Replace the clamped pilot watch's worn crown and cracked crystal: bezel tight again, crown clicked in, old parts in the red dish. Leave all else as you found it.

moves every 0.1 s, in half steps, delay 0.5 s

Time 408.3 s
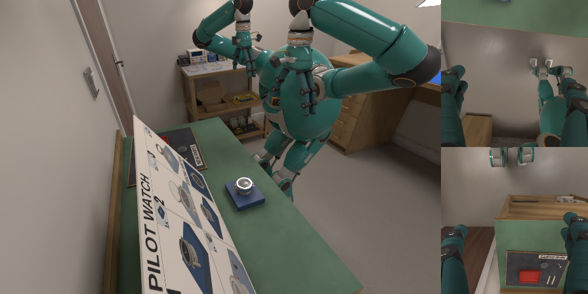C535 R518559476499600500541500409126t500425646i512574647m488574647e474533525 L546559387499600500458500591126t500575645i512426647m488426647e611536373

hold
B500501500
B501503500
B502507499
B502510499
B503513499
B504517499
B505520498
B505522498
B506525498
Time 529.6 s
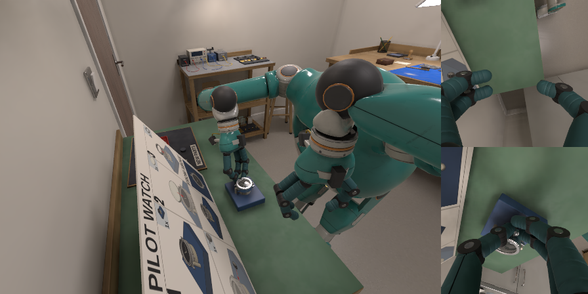C535 R505608362513594467558520579000t500493645i512504644m488511647e483580449 L537582310500600500600500507056t500537634i512464636m488464636e595545266

R498500504
R498500504
hold
R499500503
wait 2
R500500500t500504499m500495499
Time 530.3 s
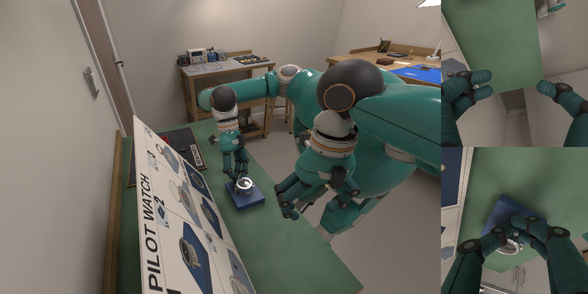C535 R505608362513594467558520579000t500492646i512504644m488511647e483580449 L538582309500600500600500507056t500537634i512464636m488464636e595545266

Rt500501500m500500501
R500500500t500498500i500502500m500502500
Rt500497499i500503500m500503499
Rt500496499i500505500m500504499
R499500503t500491499i500509501m500508499
R499492505t500484500i500518502m500514500
R497482506i500517502m500511500
R497464506m500507500
R497452506m500502500
R497444506i500503500
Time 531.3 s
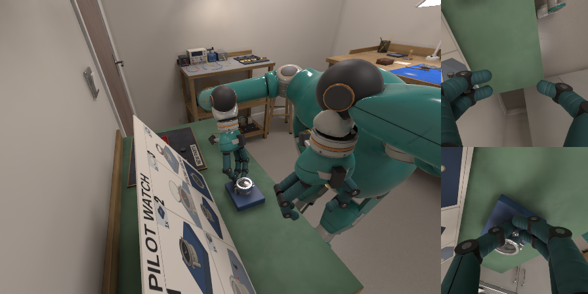C535 R505608362513594467558520579004t500489645i512506644m488514647e483580449 L537582309500600500600500507056t500537634i512464636m488464636e595545266

R496440505e496460498
R498448504e498462497
R499462503
R501482502
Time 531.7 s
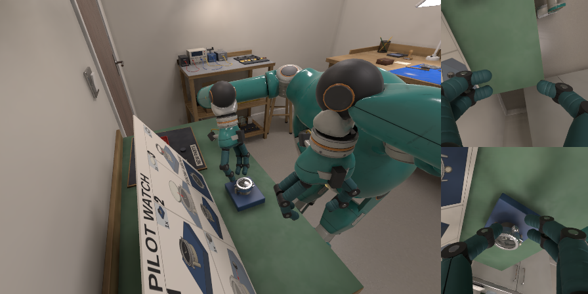C535 R504604363513593467558520579033t500474645i512523646m488526647e483578450 L537582309500600500600500507056t500537634i512464636m488464636e595545266

hold
R500500500
hold
hold
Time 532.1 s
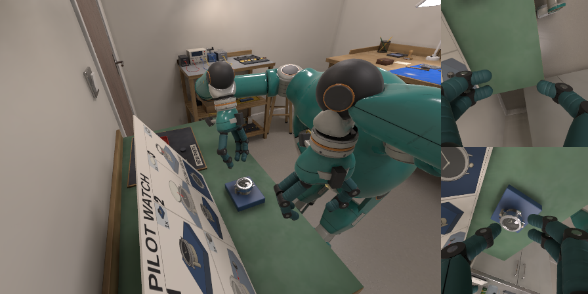C535 R504592364513594467558520579036t500473645i512526646m488526647e482570449 L537582309500600500600500507056t500537634i512464636m488464636e595545266

R500500500
hold
hold
hold
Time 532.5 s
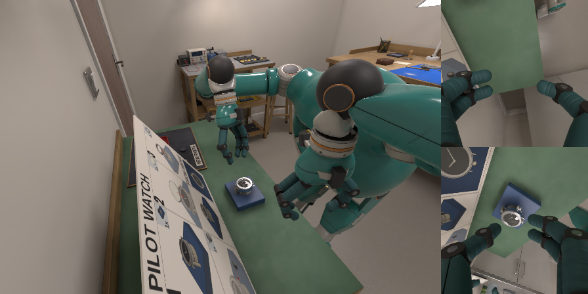C535 R504589365513594467558520579036t500473645i512526646m488526647e482569449 L537582309500600500600500507056t500537634i512464636m488464636e595544266

hold
hold
hold
hold
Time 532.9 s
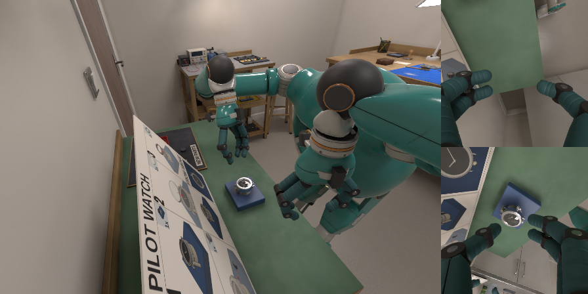C535 R504589365513594467558520579036t500473645i512526646m488526647e482569449 L537582309500600500600500507056t500537634i512464636m488464636e595544266

hold
hold
hold
hold
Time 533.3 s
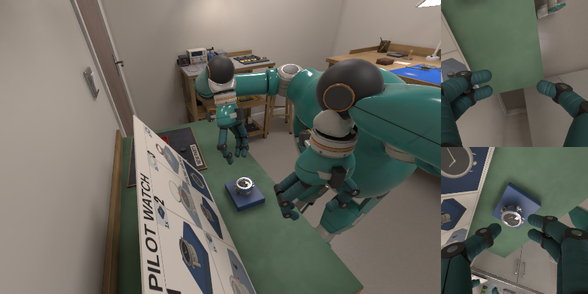C535 R504589365513594467558520579036t500473645i512526646m488526647e482569449 L537582309500600500600500507056t500537634i512464636m488464636e595544266

done
